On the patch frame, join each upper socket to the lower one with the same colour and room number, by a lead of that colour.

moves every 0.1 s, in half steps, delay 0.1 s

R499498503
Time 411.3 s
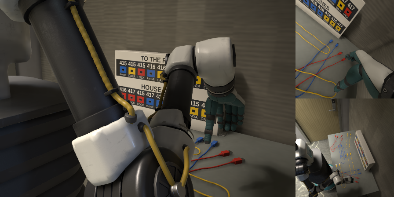C515 R547558394500600500557500582096t515488623i521606624m504606625r487607622l472604602e500543309

Rm500498500
Ri498500500m500481499r500489501l500498501
Ri496500500m500456485r500458494l502476507
Ri495500500m502444462r502436467l506446496
Rm502457456r503448447l507438468
Ri498500500m502481468r502476454l504461454
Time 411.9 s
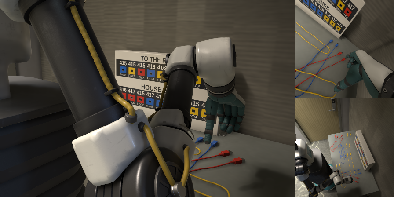C515 R547558394500600500557500582076t515488623i517605624m505554601r488552604l476565606e500543309

Rm501495486r501496475l502487462
Rm500499493r500500493l500501484
Rm500500495l501500495
Rr500500498 B499502504
Rl500500498 B497506513
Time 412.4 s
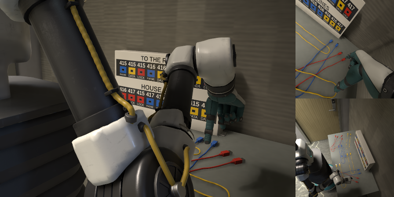C515 R547558394500600500557500582072t515488623i516605624m506544575r490540568l479539561e500543309

B494512526
Rl500500499 B491518540
B488523552
R492494502 B486527562
B484531570
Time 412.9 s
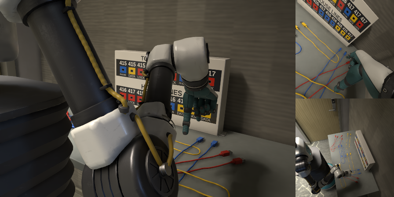C515 R531558410500600500545500589072t515488623i516605624m506544574r490540566l478539560e496543319

B483533575
B482534578
B481533578
B482533576
B483531571
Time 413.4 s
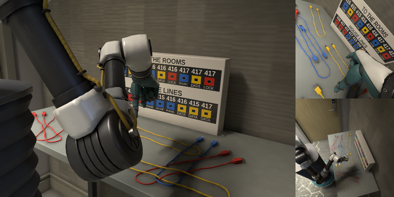C515 R492558438500600500519500598072t515488623i516605624m506544574r490540566l478539560e485543339

B485529564
B487524555
B490520545
B493514532
B496508517
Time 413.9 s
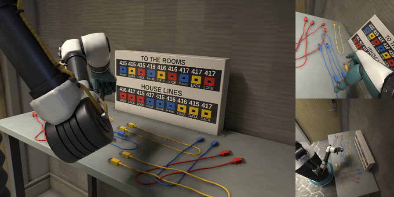C515 R459558450500600500499500600072t515488623i516605624m506544574r490540566l478539560e472542353

hold
hold
hold
hold
hold
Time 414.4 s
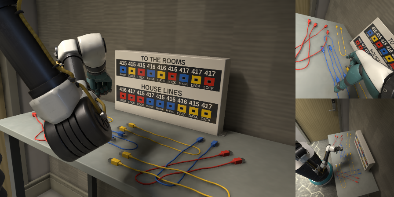C515 R457558451499600500497500600072t515488623i516605624m506544574r490540566l478539560e470542355

E499500
E485498
E458496
E423492
E391489
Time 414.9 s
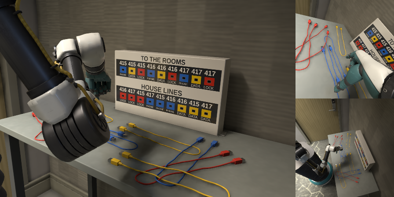C515 R457558451500600500497500600072t515488623i516605624m506544574r490540566l478539560e469543355

R498498500 E369486
E361485
E369486
E392489
E426492
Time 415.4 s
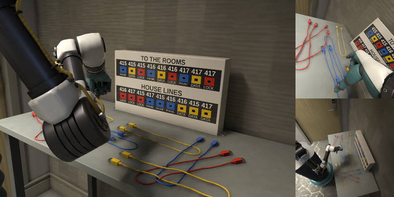C515 R457558451500600500497500600072t515488623i516605624m506544574r490540566l478539560e469542355

hold
hold
hold
hold
hold
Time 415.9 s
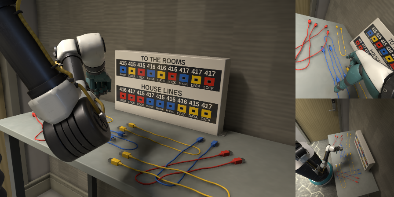C515 R457558451500600500497500600072t515488623i516605624m506544574r490540566l478539560e469542355

hold
R500500503500502500500t500501500i500499500
R514510517502512509500t500512501i499489501
R531520534504522517500
R549530548507532525500t500515501i500485501
R559536553508538529500t500513500i500486500
R564538553511542532500t500514500i500487500
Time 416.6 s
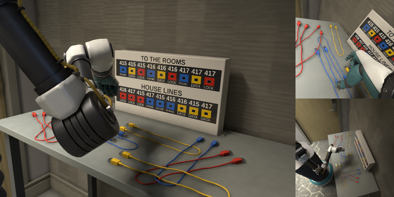C515 R462562457489599503511498599053t515500624i515593625m506544574r490540566l478539560e475539355

R564538553513542535500t500513500i500488500
R564538551515542537500t500512500i500487500
R562538548515542537500t500510500i500488500
R554536541517538533500t500509500i500495500
R545534533514532527500t500507500i500495500
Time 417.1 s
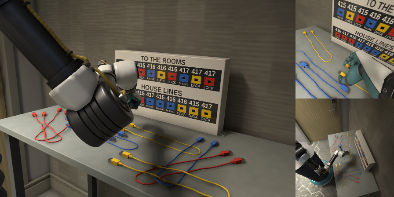C515 R478572471463591522546498589024t515519624i515573625m506544574r490540566l478539560e479535358

R530524522510522518500t500502500
R519514513506514511500t500502499
R508510506504508507500t501515496i502484496m500500498r500501498l501500498
R504506505t500507499i500493499m500500499r500500499l501500500
R501500502501502502500t501515496i502485495m500500497r500501498l500501498
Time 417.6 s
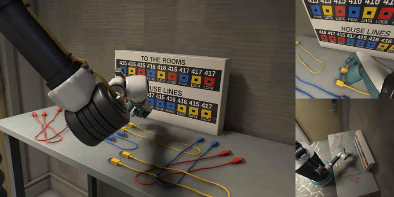C515 R486578477455582536562500579012t515528623i516565625m506544574r490540566l479539559e478537360

R500498500t499492502i498509502m500500501r500500501l500500501
hold
Ri498512503
R497496500m500500501
hold
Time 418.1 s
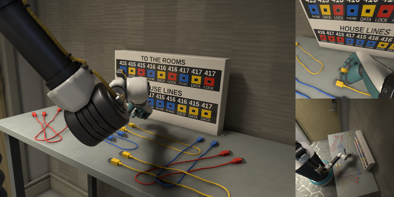C515 R486579477454581537562500578013t515527624i515566625m506544574r490540566l479539559e477537360

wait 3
R497494500
hold
hold
R497496500
hold
hold
R504514507
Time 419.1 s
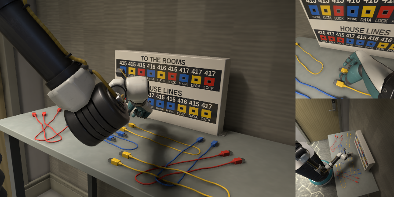C515 R486578477454581536562500578015t515526624i515568625m506544574r490540566l479539560e477537360

R509532514
R509540511
R503534503
R499520498
hold
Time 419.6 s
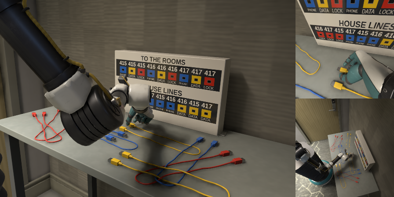C515 R488586479454581536562500578015t515526624i515568625m506544574r490540566l479539560e474539364

hold
hold
Rt500505500i500496500
hold
Rt500505500i500495500
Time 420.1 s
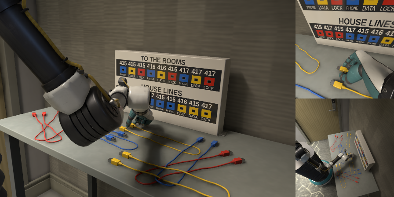C515 R488587479454581537562500578012t515528624i515566625m506544574r490540566l479539560e473539364

Rt500504500i500495500
Rt500504500i500495500
Rt500504500i500495500
Rt500504500i501495500
Rt501504499i501495499
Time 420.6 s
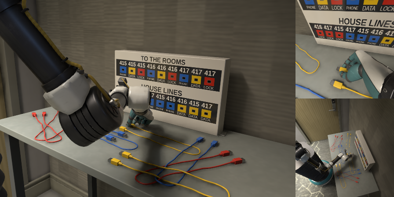C515 R488587479454581537562500578004t515533625i515560626m506544574r490540566l479539560e473539364

Rt501511496i502488495m500500497r500500498l500500498
Rt502518493i503482492r500500497l501500497
R499482498t502519492i503482492m500500497
R500456500500502500500t502520493i503482493m500500497r500500497l501501497
R509442495497510500500m500500497r500500497
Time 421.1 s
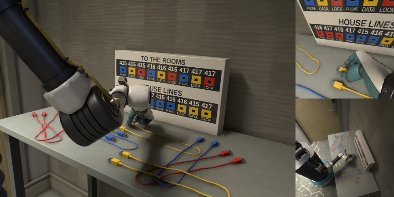C515 R488585479454581537562500578002t515534624i516558625m506544571r490540563l479539557e474539364

R524446488493520501500m500500497l500500498
R536458481490532500500m500500497r500500497l500500498
R545464476490542500500
R550472472490550500500m500500497r500501497l500501498
R553474473492554499500
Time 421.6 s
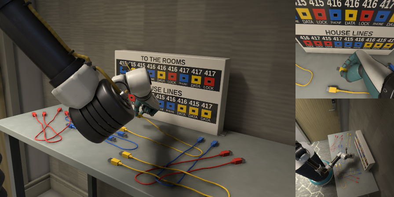C515 R496574475464583541580505560002t515534624i516558625m506544567r490540559l479540554e480535360

R551478471493554498500m500500497l500501498
R550480470495554497500m500500497r500501499
R549482468497554497500
R549482468500554497500
R549482468502556496500m500501499r499501499l500501499
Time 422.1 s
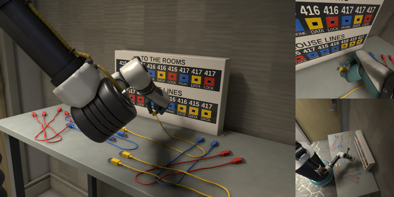C515 R511569468487586550599505516002t515534624i516558625m507544563r490541557l478541551e481534359

R547484469503556495500
R546484471503554495500
R546486471503554495500
R549486475505554493500
R554490481505554493500
